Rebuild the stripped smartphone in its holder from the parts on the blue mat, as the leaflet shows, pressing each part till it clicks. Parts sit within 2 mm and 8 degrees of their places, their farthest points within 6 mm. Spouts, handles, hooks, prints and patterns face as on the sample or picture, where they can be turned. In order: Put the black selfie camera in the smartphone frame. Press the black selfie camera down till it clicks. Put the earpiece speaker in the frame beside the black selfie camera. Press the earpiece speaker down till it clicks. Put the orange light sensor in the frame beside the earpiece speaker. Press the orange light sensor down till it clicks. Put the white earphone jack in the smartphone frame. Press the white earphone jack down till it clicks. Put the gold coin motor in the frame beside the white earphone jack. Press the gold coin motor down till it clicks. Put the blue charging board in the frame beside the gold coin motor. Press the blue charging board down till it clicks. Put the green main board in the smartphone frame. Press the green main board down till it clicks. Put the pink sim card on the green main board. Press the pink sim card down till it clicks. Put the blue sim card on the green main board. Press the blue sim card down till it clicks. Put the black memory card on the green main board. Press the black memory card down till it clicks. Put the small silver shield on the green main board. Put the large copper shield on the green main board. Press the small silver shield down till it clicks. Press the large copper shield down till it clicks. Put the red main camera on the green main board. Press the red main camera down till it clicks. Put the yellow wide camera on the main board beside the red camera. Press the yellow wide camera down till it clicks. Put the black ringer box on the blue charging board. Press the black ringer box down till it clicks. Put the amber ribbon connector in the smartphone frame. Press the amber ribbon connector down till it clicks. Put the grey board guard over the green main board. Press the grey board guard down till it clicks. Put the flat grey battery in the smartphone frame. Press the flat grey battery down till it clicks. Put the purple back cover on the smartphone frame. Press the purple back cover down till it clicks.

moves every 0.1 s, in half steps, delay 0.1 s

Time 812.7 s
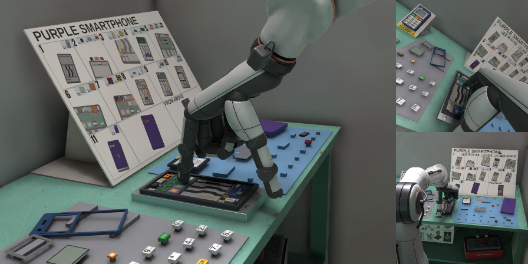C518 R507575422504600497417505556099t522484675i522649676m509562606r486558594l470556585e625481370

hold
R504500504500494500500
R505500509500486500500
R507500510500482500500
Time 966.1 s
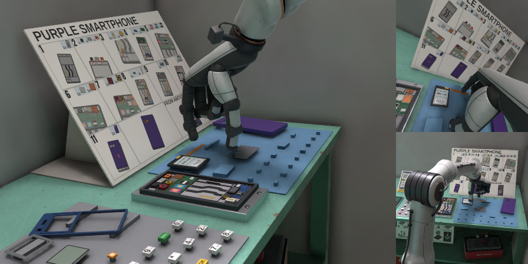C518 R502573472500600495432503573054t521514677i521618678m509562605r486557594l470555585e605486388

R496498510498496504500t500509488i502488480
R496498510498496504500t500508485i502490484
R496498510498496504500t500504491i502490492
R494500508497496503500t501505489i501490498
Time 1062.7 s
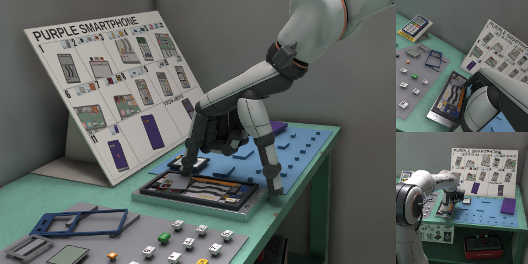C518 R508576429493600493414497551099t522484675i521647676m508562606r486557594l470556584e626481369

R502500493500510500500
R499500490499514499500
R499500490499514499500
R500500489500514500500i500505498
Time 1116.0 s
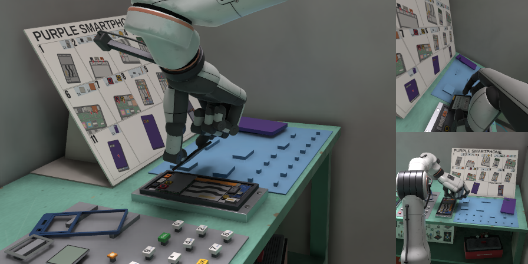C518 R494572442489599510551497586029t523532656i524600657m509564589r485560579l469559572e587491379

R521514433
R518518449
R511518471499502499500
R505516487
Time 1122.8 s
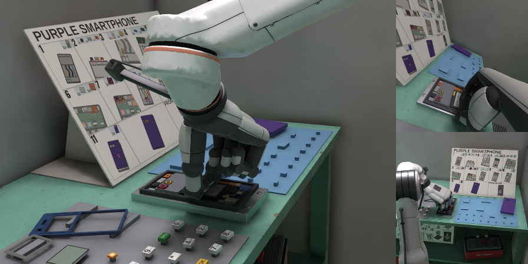C518 R498581424484598512555499583000t523558651i527572654m509562591r486559582l469559574e592488374

R507514502m500501499
R506492503r500502499
R506468503
R503452503
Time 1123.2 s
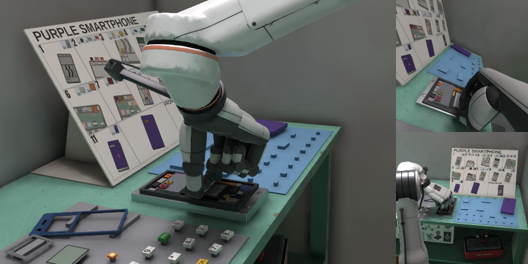C518 R499581424485598511556499583000t523558653i527572655m509564589r486561580l469559573e592488374

R503454500i504482488
R501470499l500501500
R500482500
R501492501
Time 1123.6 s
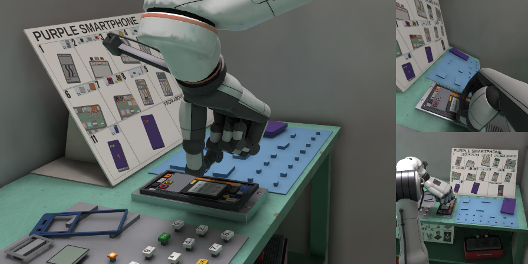C518 R499571425485598512556498583000t523558653i527572656m509564589r486561580l469559572e594487373

hold
Rt505517491i504484489m500501498r500501498l500500499
Rt504512493i503488492m500501496r500501497l500501497
Rt503510495i502494496l500501498
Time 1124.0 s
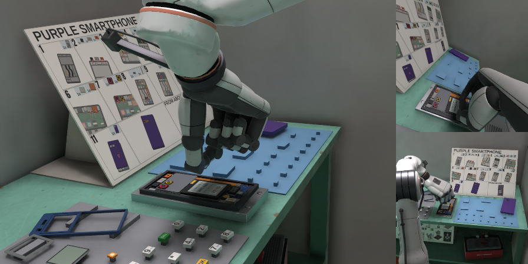C518 R499571425485598512556498583000t523558653i527572656m509565587r486562578l468560571e594487373

Rt502504501i501498500m500498503
Rt499486516i498525520m499495534r500499502l500500501
Rt497451525i498555525m497526576r500499505l501497503
Rt496431518i505569515m499575583r500495511l502496508
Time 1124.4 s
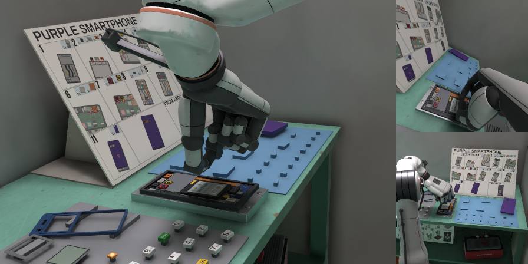C518 R499571425485598512556498583015t522542670i525598677m508560623r486561579l468560571e594487373

Rt498444506i507549501m501578555r500497510l502496508
Rt501468497i507520497m502552517l501498511
Ri503506499m501523500r500500503l501499507
Ri502503499m500514500r500500503
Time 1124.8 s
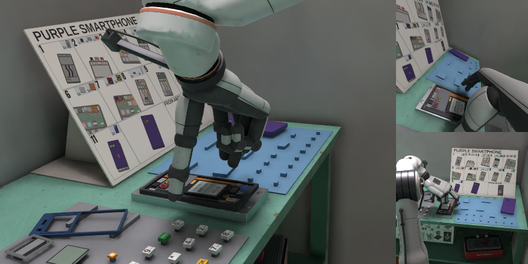C518 R499571425485598512556498583135t521485675i532646678m509637679r486558589l469556582e594487373

Rr500500503
Rt500503501i500498501m500495500r500499504
R508496506t500508502i500493501m500489500
R514496514t500512501i500489500m500489499
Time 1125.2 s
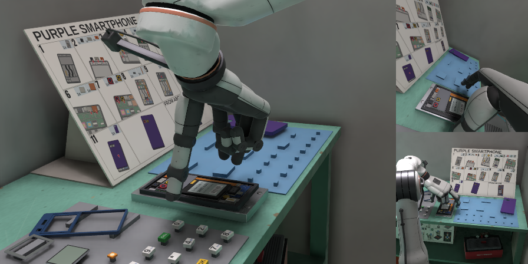C518 R499571425485598512556498583135t522486676i533644678m509641678r486557594l470556584e595487373

R519496543499500499500t500511501i500490500m500489500
R524498571497500497500t500511500i500491499m500488500
R528498593497502497500t500512500i500489500m500488500
R528498598497502497500t500511500i500489500m500495500
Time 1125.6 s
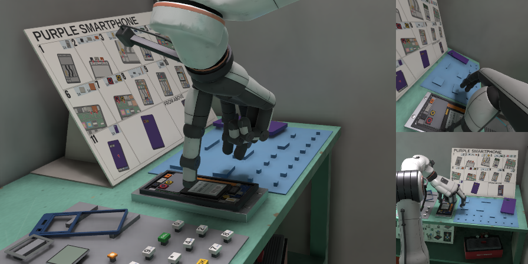C518 R503571436487599510556499583109t522499677i533631678m509629678r486557594l470556584e596486375

R528498598497502494500t500510500i500495500m500495500
R527498598497502494500t500504500i500496500
R527498601499502496500t500499500i501500500m500499500
R527498601499502496500t500507500i500495500m500496500r500501498l500500499
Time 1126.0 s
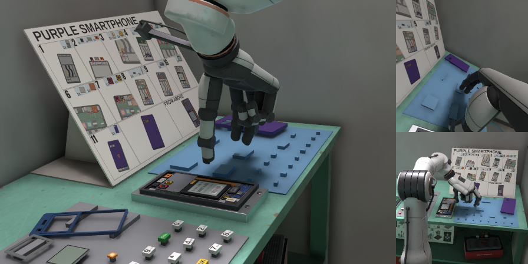C518 R509571458491599507557499582091t522510677i533623678m509622678r486557594l470556584e594488382

R527498598499502496500t500501500i500499500m500499500r500501500l500500501
R527498601499502496500t500507500i500497500m500496500r500500499l500500499
R527498601499502496500t500498500i500501500m500501500r500500501l500500501
R526498597499502496500
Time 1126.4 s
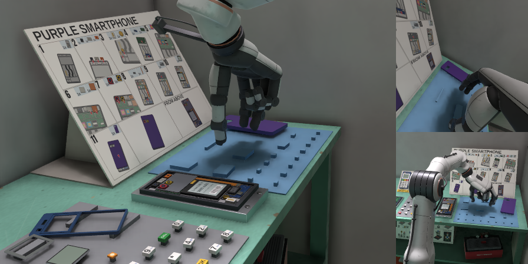C518 R516571483495600504558500582085t522514677i534620678m508620678r486557593l470556584e590492393

R527498601499502496500
R527498601499502496500
R526500594499502496500
R524502585
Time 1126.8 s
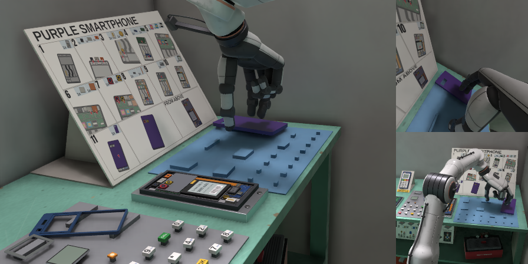C518 R522570502499600501559500581088t522512677i534621678m508621678r486557594l469556585e586498402

R518504571501500499500
R516506554501500499500
R509508533
R504508516
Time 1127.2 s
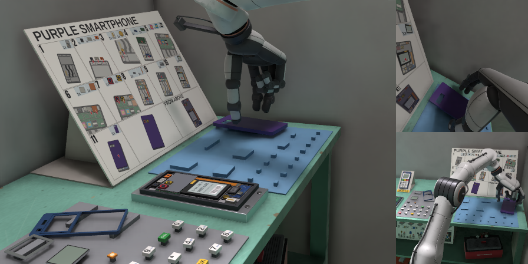C518 R526572516500600500559500581088t522512677i534621678m508621678r486557594l469556585e583505412

hold
hold
hold
hold
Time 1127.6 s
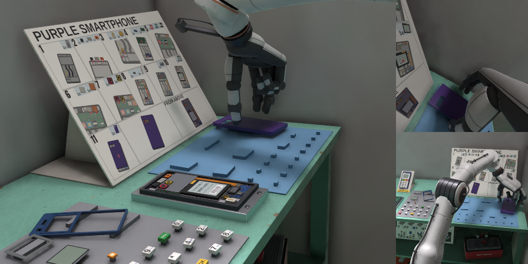C518 R526573517500600501559499581088t522512677i534621678m508621678r486557594l469556585e583506413

hold
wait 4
R499486493t500505500i500495500m500494500
R498476483t500511500i500489500m500489500
R490470457t500511500i500488500m500488500
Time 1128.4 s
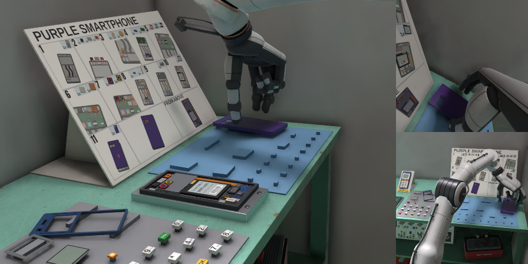C518 R525571517500600501559499581083t522514677i534619678m508618678r486557594l469556585e583506413

R482474429500498500500t500511500i500488500m500488500
R474482409500494500500t500510500i500488500m500488500
R473492402499494499500t500509500i500487500m501488500
R473498399499494499500t499509500i500487500m501488500
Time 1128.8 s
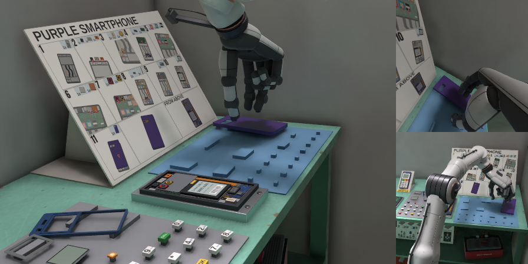C518 R520567498500600501556499583050t522529677i534600678m509601678r486557594l469556585e586497402

R473498399499494499500t499510500i500494500m500495500
R471498397497494500500t500505500i500499500m500499500
R471498400497494500500t501508498i499494499m499495499r500500498l501500498
R473498399497494500500t500502500i500498500m500497500r499500500l501500500
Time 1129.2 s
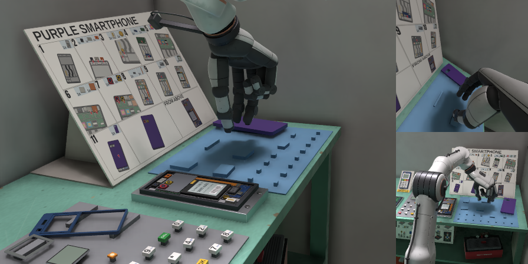C518 R514567479500600502553499585036t521537677i534594678m509595678r486557594l469556585e588493393

R473500399497494500500t500506499i500497499m500497499l501500500
R473500399497494500500t501516496i499493498m500494497r500500497l500500498
R473498402497494500500t500501500i500501500m500499500r501500500l500500501
R471498400497494500500m500502501r500500501l500500501
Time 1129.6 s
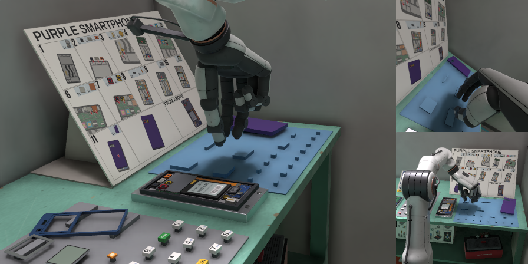C518 R507567454500600502549499587016t522550674i533587677m509588676r486557592l470556583e591489383

R471500400497496500500
R474502403497496500500t500496501
R477504412497494500500
R480508427
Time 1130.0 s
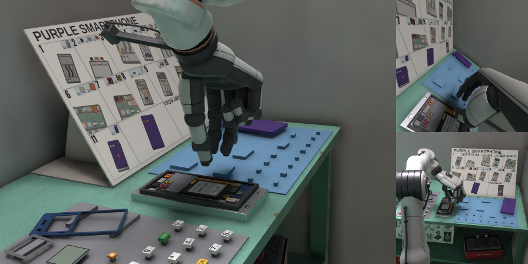C518 R502567435500600501546499589029t521541676i533592678m509592678r486557594l470556585e590489378

R486514450
R491516470
R497514486
R502506496
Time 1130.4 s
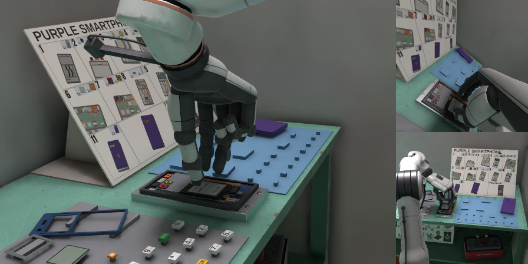C518 R498571425500600501545499589029t522541677i533592678m509592678r486557594l470556585e589489375

R503500500499498501500
hold
hold
hold
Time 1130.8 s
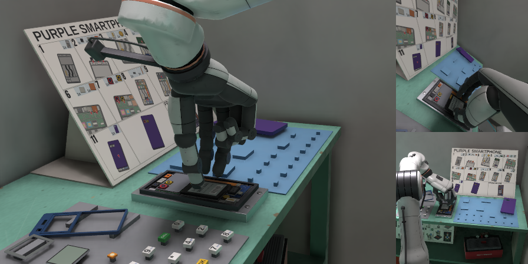C518 R499571425500600500544500590029t522541677i533592678m509592678r486557594l470556585e589489375

hold
hold
R501498501
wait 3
R504506502
R503510503
R501510501
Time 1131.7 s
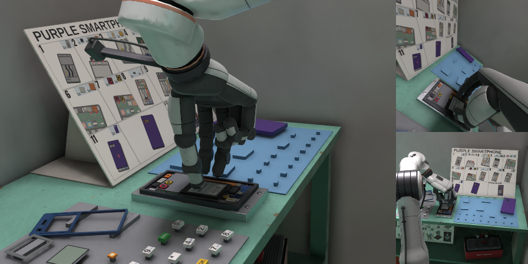C518 R499572425500600500544500590029t522541677i533592678m509592678r486557594l470556585e589489375

R501508499
R503510500
R501510501
R501512501
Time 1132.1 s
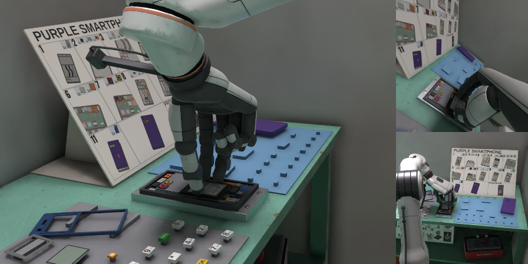C518 R499574425500600500544500590029t522541677i533591678m509592678r486557594l470556585e588489375

R503518500
R503534500i501502501
R501550499m500502501
R503552497i501504502
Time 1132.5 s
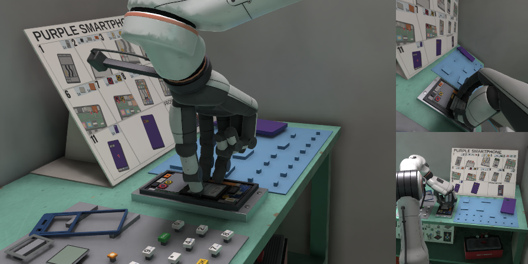C518 R499575426499600502544499590029t521539677i533589677m509590676r486557594l470556585e588489375

R502552496494500497500t500502500i502505502m501504503
Rt500503500i501505502m501504502
Rt501507499i501502501m500501501r500500498l501500498
R501550499t501508499i500501501m500500501r500500497l501500497
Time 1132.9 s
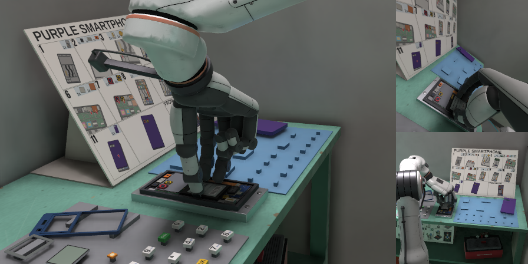C518 R499575426498600503545498589029t521540677i533590677m509590676r486557594l470556585e588489375

R503540497t500499500i501508502m500507502
R506526500t500483500i501521502m500519502r500500501l500500501
R511502512t500472500i501529502m500523502
R521480530t500469500i501531502m500522502r500500502
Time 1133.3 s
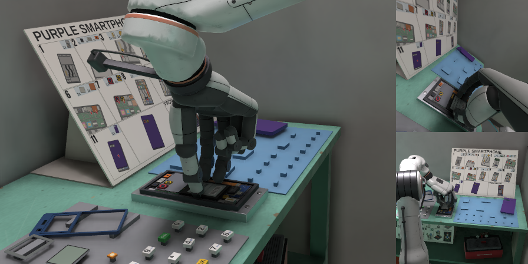C518 R499575426499600502544499590040t522536676i533595677m509599677r486557592l470556583e589490376

R526474559497502500500t500472499i500524500m500519500r500500501
R526480583499506501500t500491499i500507499m500510499
R528492595500506500500t500500501i500501500m500506500
R529496597500506500500t500504501
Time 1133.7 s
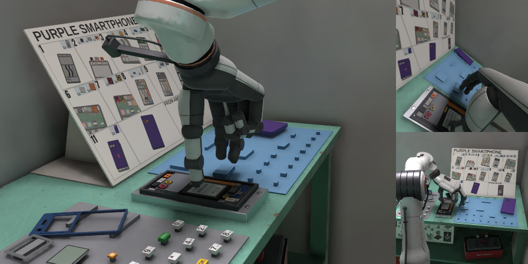C518 R504571440500600500547500588094t521507676i534623678m509622677r486557593l470556584e591489380

R529498597501506501500
R529498594503506500500
R528498595503506500500
R526498594503504500500
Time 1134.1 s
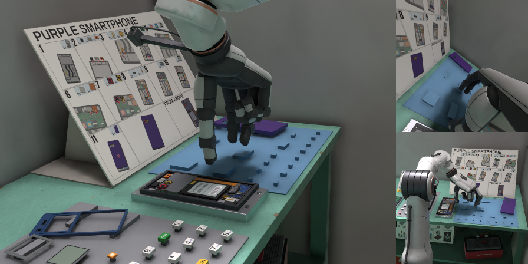C518 R510571461500600499551501586090t522511677i534622678m509622678r486557593l470556584e590491387

R528498595503504500500
R529498597503506500500
R530500595503506500500
R529500594503506500500
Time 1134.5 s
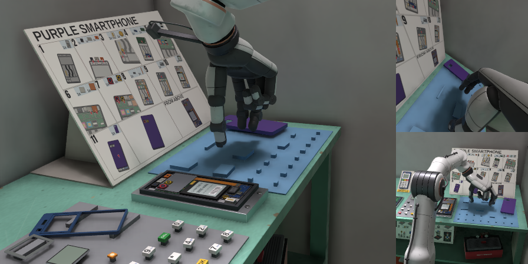C518 R516571482500600499554500584090t522511677i534622678m509622678r486557593l470556584e587494396

R528498595503506500500
R526498591503506500500
R525500587503506500500
R522502578503504500500
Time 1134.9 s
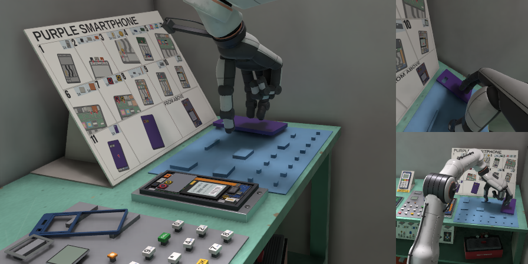C518 R522571503500600500558500582090t522511677i534622678m509622678r486557593l470556584e584501406

R518502565
R514504547503502500500
R509506530
R504506516
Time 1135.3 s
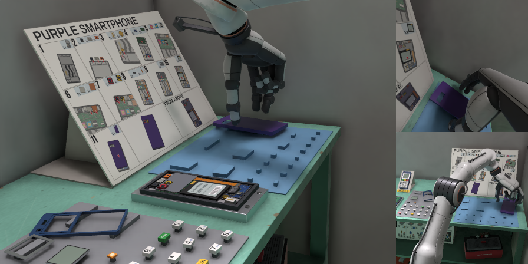C518 R525572515501600500559500581090t522511677i534622678m509622678r486557593l470556584e583505412

hold
hold
hold
hold
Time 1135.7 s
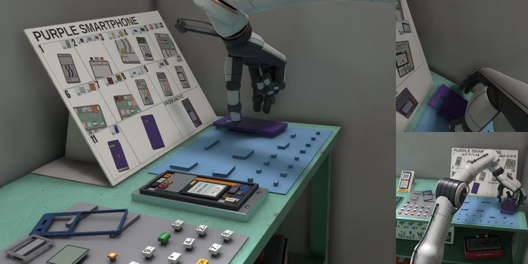C518 R526573518501600500559499581090t522511677i534622678m509622678r486557593l470556584e582506413

hold
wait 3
R500498497
hold
hold
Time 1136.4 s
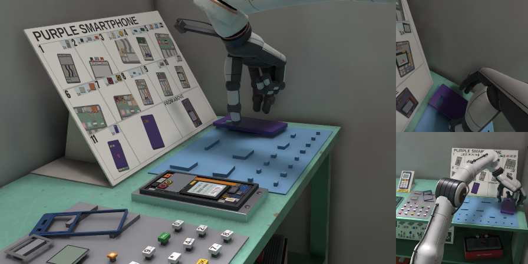C518 R526573517501600501559499581090t522511677i534622678m509622678r486557593l470556584e582506413

hold
R499510499
R496520498
R497522497
R501516499
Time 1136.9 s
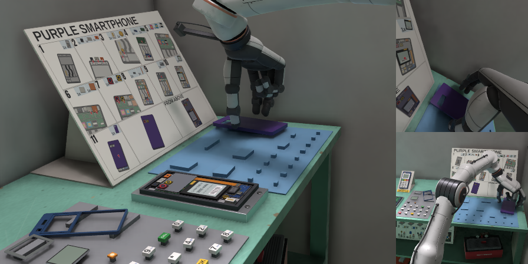C518 R525576517501600501559499581090t522511677i534622678m509622678r486557593l470556584e582507414

R501514499
R501510499
R501506499
hold
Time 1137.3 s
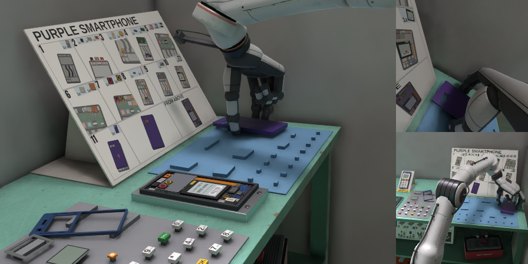C518 R525579517501600501559499581090t522511677i534622678m509622678r486557593l470556584e582507414

hold
Rt500502500i500498500m500497500
Rt500504500i500496500m500495500
Rt500504500i500496500m500495500
Rt500504500i500496500m500495500
